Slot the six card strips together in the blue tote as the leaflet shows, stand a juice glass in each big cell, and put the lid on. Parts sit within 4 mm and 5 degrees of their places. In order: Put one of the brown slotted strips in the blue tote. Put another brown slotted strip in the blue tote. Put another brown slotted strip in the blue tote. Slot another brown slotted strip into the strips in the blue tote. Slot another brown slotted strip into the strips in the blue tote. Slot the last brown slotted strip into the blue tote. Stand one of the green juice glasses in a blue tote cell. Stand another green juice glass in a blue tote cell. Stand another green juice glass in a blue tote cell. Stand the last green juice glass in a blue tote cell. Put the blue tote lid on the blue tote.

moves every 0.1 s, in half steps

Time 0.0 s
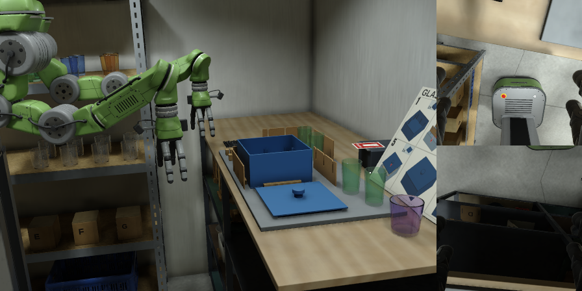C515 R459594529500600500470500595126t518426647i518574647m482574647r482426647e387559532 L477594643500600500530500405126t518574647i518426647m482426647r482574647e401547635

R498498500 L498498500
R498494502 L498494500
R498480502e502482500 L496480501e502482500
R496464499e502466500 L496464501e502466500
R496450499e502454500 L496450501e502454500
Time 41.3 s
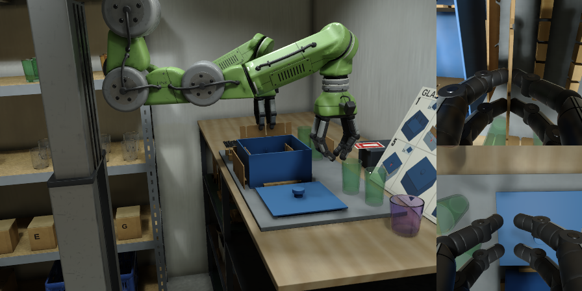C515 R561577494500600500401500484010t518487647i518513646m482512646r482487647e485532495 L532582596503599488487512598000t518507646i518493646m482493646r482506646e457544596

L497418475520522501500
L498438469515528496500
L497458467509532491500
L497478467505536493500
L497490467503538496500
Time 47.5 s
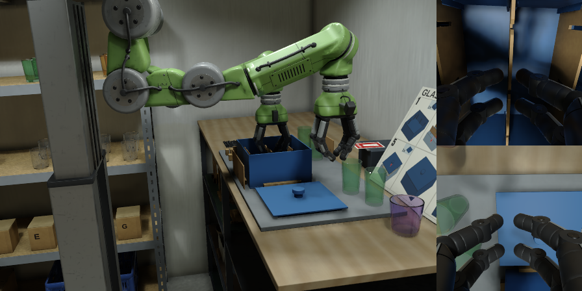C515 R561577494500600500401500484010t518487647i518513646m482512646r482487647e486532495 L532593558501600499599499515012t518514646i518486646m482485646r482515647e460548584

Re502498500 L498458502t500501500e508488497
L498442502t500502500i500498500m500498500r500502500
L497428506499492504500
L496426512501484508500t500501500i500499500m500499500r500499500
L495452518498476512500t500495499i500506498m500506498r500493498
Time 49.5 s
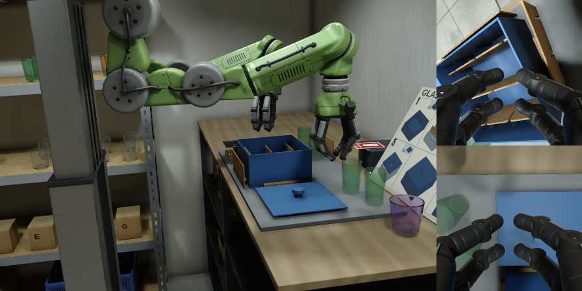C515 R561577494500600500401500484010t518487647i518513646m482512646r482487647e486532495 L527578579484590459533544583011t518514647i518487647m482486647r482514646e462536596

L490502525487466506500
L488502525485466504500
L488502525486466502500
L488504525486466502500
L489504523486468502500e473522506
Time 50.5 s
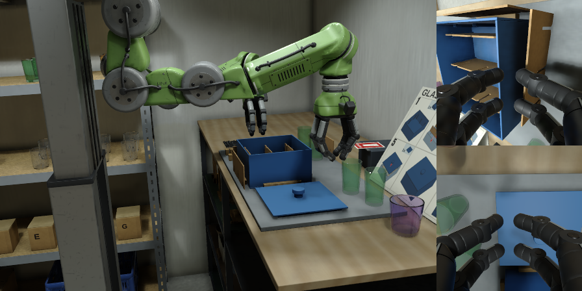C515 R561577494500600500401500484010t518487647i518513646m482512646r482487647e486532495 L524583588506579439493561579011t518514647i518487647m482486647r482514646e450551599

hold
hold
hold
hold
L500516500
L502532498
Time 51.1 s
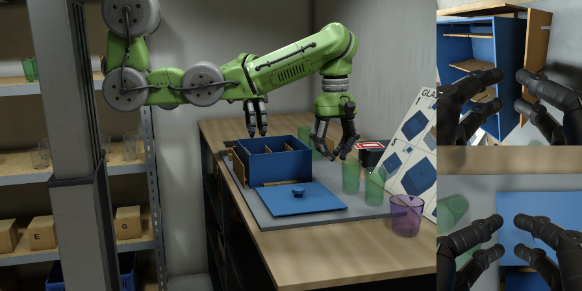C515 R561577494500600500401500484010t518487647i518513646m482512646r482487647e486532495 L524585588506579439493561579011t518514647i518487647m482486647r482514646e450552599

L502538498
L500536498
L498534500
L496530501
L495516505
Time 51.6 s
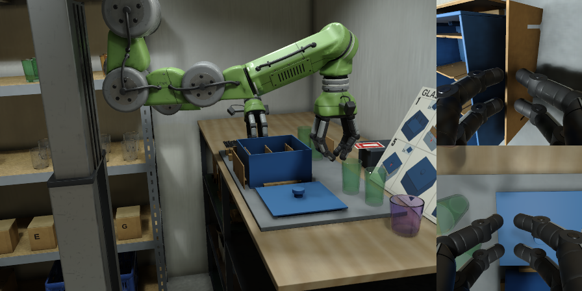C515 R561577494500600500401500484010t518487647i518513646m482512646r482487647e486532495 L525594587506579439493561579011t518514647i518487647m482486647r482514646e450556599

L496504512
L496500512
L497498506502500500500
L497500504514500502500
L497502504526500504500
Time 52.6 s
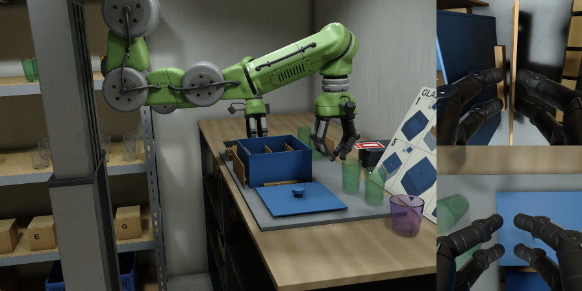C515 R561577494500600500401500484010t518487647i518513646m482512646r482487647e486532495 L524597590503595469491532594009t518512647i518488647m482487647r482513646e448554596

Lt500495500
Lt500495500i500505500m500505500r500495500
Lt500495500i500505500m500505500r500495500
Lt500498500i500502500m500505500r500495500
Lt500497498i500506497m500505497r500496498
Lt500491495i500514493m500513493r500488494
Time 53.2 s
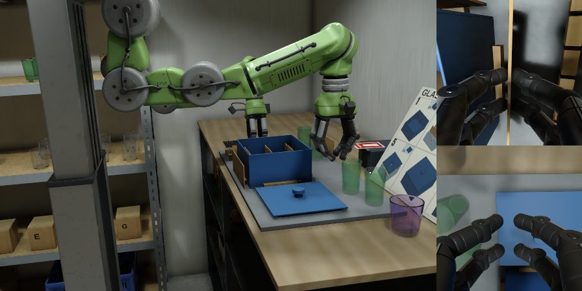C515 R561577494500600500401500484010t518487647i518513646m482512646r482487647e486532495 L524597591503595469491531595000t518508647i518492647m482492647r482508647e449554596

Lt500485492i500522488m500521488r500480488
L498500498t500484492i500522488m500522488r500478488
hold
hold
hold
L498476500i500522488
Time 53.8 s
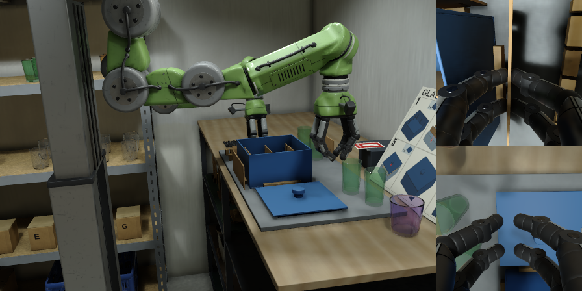C515 R561577494500600500401500484010t518487647i518513646m482512646r482487647e486532495 L524597590503595469491531595000t518506646i518493646m482493646r482507646e449554596

L498452500502500500500
L498432498508500501500
L499422496514500502500
L502412486522504501500
L508414475526506502500
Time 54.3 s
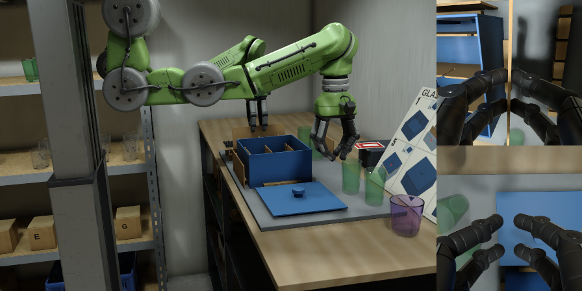C515 R561577494500600500401500484010t518487647i518513646m482512646r482487647e486532495 L525581590502597477491523597000t518506646i518493646m482493646r482507646e451544595

L516434458510512497500
L522456449493516495500
L518480458486514498500
L512498473486510502500
L504504488
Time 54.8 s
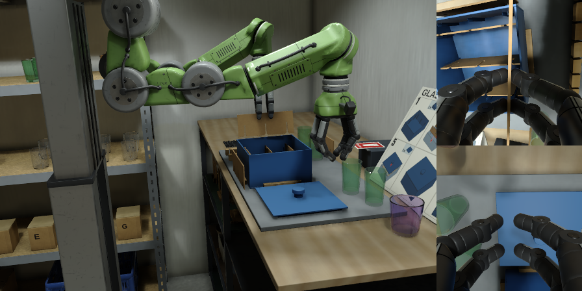C515 R561577494500600500401500484010t518487647i518513646m482512646r482487647e486532495 L529569579502598479502521598000t518506646i518493646m482493646r482507646e457537593

L498500498496500501500
hold
hold
hold
hold
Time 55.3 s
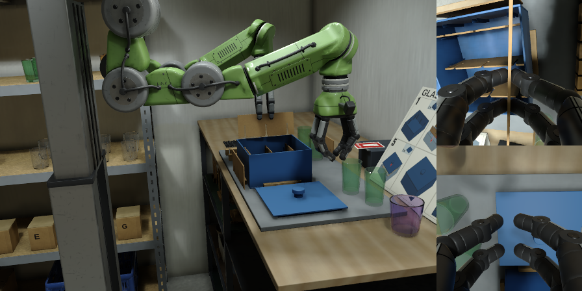C515 R561577494501600500401501484010t518487647i518513646m482512646r482487647e486532495 L529569578500597476503524597000t518506646i518493646m482493646r482507646e458537593

L501498494512502502500t500488494i500518491m500517492r500484492
L500500488522504501500t500491496i500515493m500513494r500487494
L499504490516502500500t500492496i500512494m500511495r500489495
L497512493508500501500t500493497i500511495m500510496r500491496
L497516490516496500500t500494497i500509496m500508496r500492496
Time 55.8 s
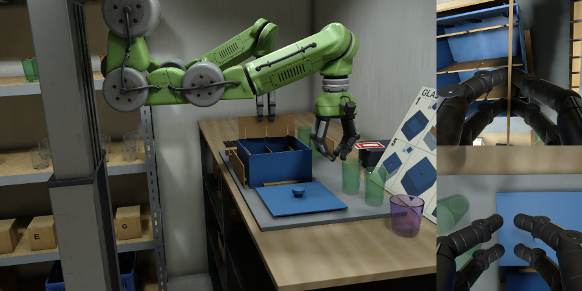C515 R561577494500600500401500484010t518487647i518513646m482512646r482487647e486532495 L530571577499599487504513599000t518507646i518493646m482493646r482507646e459536591

L496518483526490500500m500508497r500492497
L498520488520482499500t500495498i500508497m500507497r500493497
L497524495508476499500i500507497
L498528500500480500500m500506497
L498530500500490500500r500494497
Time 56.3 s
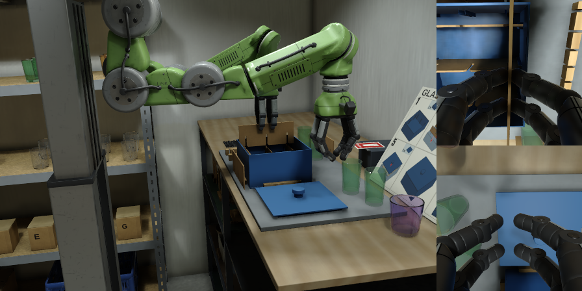C515 R561577494500600500401500484010t518487647i518513646m482512646r482487647e486532495 L530577575499600500489500599000t518507647i518493647m482493646r482508646e459540589

L498532502502496500500t500495498m500506498
L496530501506500501500i500507497e498510498
Re502500500 L498526498518500501500r500494498e501492490
L499526494530500502500
L499524494536500503500
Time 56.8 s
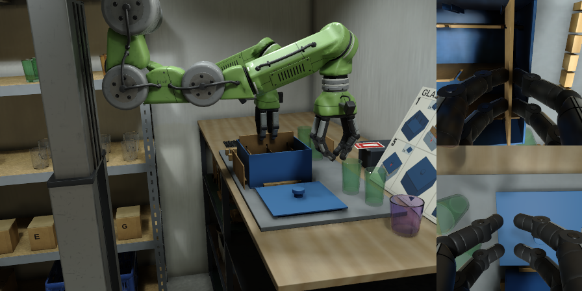C515 R561577494501600500401500484010t518487647i518513646m482512646r482487647e486532495 L530585575497599513487487598000t518508647i518493646m482493646r482508646e459542587

L499524494540500506500i500506497m500505498
L499524494540500506500
L499526494538502505500
L497526495536502503500
L496528497534500503500
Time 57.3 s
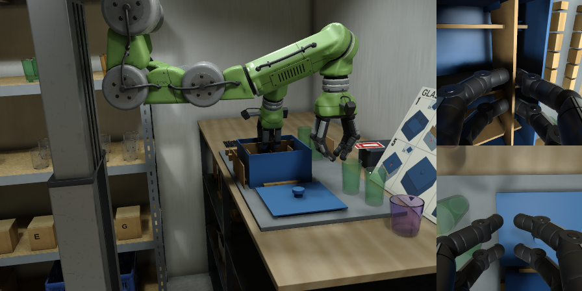C515 R561577494500600500401500484010t518487647i518513646m482512646r482487647e486532495 L530592574493588547489453587000t518508647i518492646m482493646r482509647e465540579

L498524500522500503500
L498518502
L497510504i500505499r500492496
hold
hold
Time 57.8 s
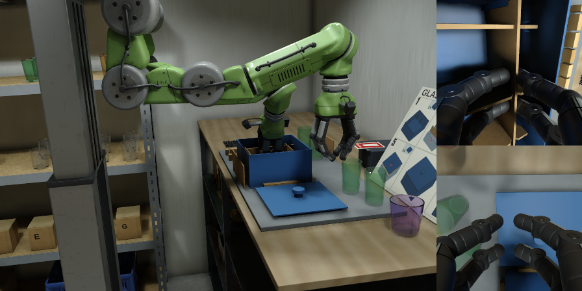C515 R561577494501600500401501484010t518487647i518513646m482512646r482487647e486532495 L530596573492583555490444583001t518510648i518493646m482493646r482510647e467541576

hold
L497504504t500494497i500503499m500503499r500493497
L497506504t500498499i500501500m500501500r500498499
Lt500501500i500499500m500499500r500501500
Lt500501500i500498500m500498500r500501500
Lt500501500i500497501m500497501r500501500
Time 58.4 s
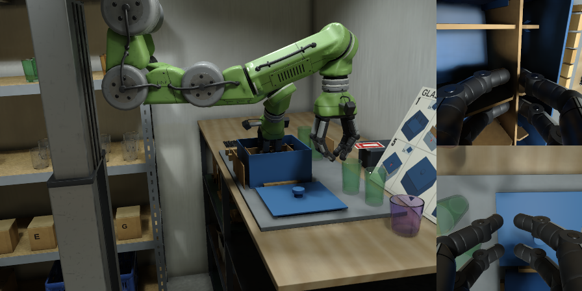C515 R561577494500600500401500484010t518487647i518513646m482512646r482487647e486532495 L530596574492583555490444582004t518512648i518492646m482493646r482512648e467542576

L498500502t500502499i500497500m500497500r500502499
L496496501t500503499i500496500m500496500r500504499
L496492501t500502500r500504500
L498484502i500499500m500498500r500505501
L498478502
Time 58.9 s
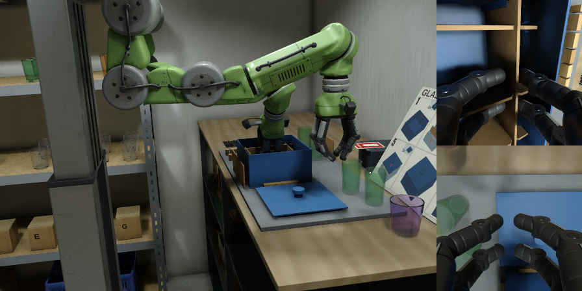C515 R561577494500600500401500484010t518487647i518513646m482512646r482487647e486532495 L530595573492583555490445583010t518514647i518488646m482488646r482513646e467541576

L498474502492500499500r500504501
L498474500484500498500r500504501
L498472500476500497500t500501500
R495498505t500499500i500502500m500502500r500499500 L496468499470500496500t500500499i500499501r500498500
R479498519501500494500 L498466500466498495500t500499500m500499501
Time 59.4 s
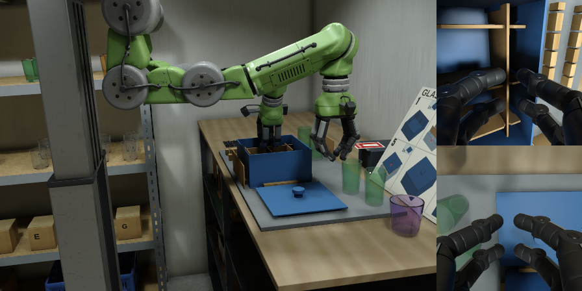C515 R561577494500600500401500484010t518487647i518513646m482513646r482487647e485532495 L530588573494591540489459591011t518515647i518488646m482488646r482517647e464539580

R460500537502500488500t500501500i500499500m500499500r500502499e452538509 L498464500466498495500t500499499r500497499e484490524
R442500554503500482500i500499500m500499500r500501500e469528508 L496464499464500495500e484490524
R430500567503502478500r500501500 L495464503464500495500t500499500
R425502572504500474500 L500464514466500495500t500499500r500499500
R423504574506500475500 L504470531468500495500
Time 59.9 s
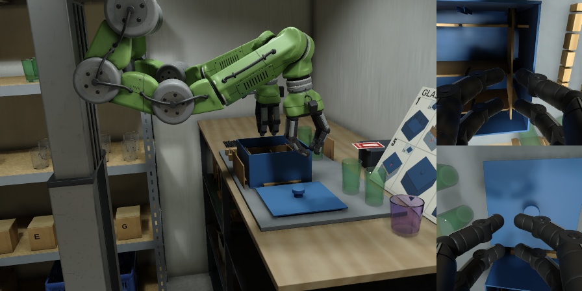C515 R547577509518598502403518485009t518488647i518513646m482513646r482487647e464543498 L530579572498600509487491599010t518513647i518487647m482487647r482514646e460538587

R425504574505500477500 L509480562480500495500
R425504572505500477500 L514494589492500499500
R425504572505500477500 L518500600
R425504572505500477500 L518502602
R425504572505500477500 L516500601
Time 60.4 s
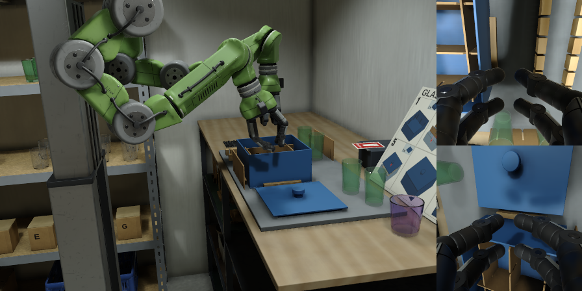C515 R530578527538592505409538486009t518488647i518513646m482513646r482487647e441552491 L534576592500600499487501599010t518513647i518487647m482487647r482513647e461537594

R425506572505500477500 L514500601
R425506572505500477500 L514500601
R425504572505500477500 L514500601
R430504569503500476500 L514500597
R436508564503500480500 L515500591
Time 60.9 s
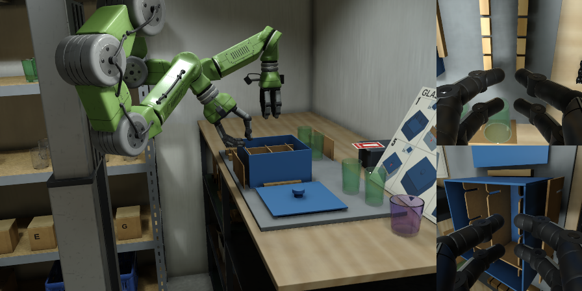C515 R509579548560579508421561489009t518488647i518513646m482513646r482487647e441555477 L539577621500600499487501599009t518513647i518487647m482487647r482513647e468535602

R455520546504500486500 L512500574
R474528525503500492500 L507500551
R487520508 L501498524
hold
hold
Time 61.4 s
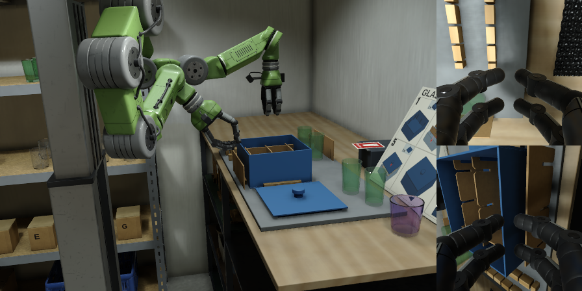C515 R503583555566575509426566490009t518488647i518513646m482513646r482487647e445557477 L541577634500600499487501599009t518513647i518487647m482487647r482513647e471534607

R499500496 L498498498
R500502498
R500516498
R503532496500500502500
R501538496
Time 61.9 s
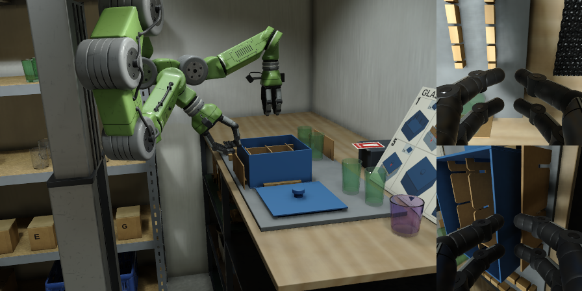C515 R503587554565575509425566490009t518488647i518513646m482513646r482487647e444558476 L541577634500600500487500599009t518513647i518487647m482487647r482513647e472534607

R498536498
R496532499
R496528499
R492518497
R488506498
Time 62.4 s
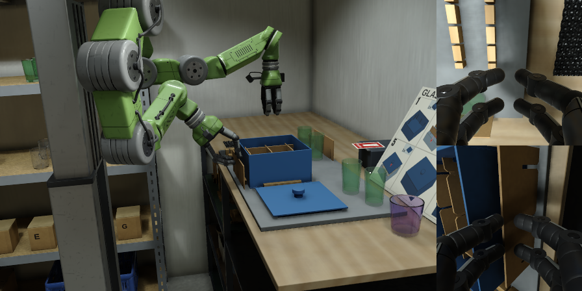C515 R503594554565575509425566490009t518487647i518513646m482513646r482487647e444559474 L541577633500600500487500599009t518513647i518487647m482487647r482513647e472534607

R488500496r500501500
R492496497500500502500
R494498499498500512500e497510510 Le500498500
R494500499497500520500
R494502499496500526500
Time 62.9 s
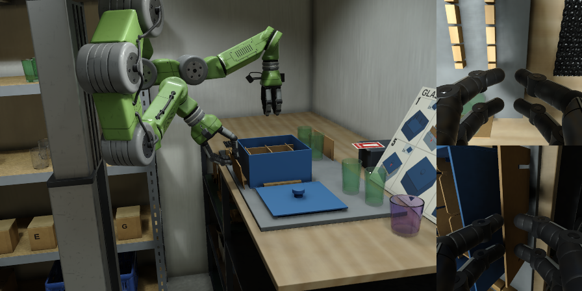C515 R501594554561579509422561489009t518487647i518513646m482513646r482487647e444560476 L541577633500600500487500599009t518513647i518487647m482487647r482513647e471534607

R494504499494500525500t500501500
R498504500496500526500
R502500500496500526500
R502502498496500526500
R500502500497500524500t500503500i500498500m500498500r500503500
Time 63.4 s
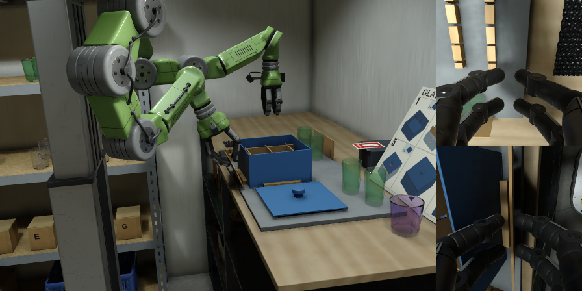C515 R500596554540591506410541487008t518488647i518513646m482513646r482488647e443559484 L541577634500600500487500599009t518513647i518487647m482487647r482513647e471534607

R500502498498500516500t500505500i500496500m500496500r500505500
Rt500505500m500496500r500505500
Rt500505500i500496500m500495500r500506500
R498500500t500502500i500496500m500495500
Rt500503498i500496498m500496498r500505498
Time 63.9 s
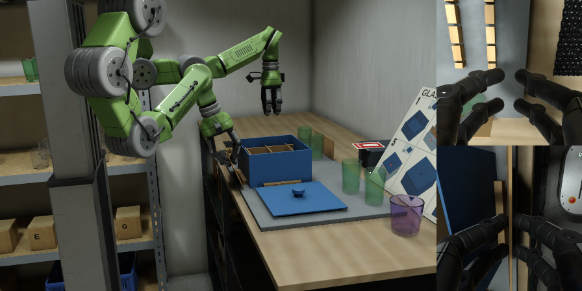C515 R500596554531595505406532487000t518493647i518510647m482509647r482493648e444559486 L541577634500600500487500599009t518513647i518487647m482487647r482513647e471534607

Rt500509495i500487494m500487494r500513493
R498496500t500515492i500480489m500480489r500521488
R498476500t500515492i500478488m500478488r500522487
R498452498
R500432498499500508500i500479489r500521488
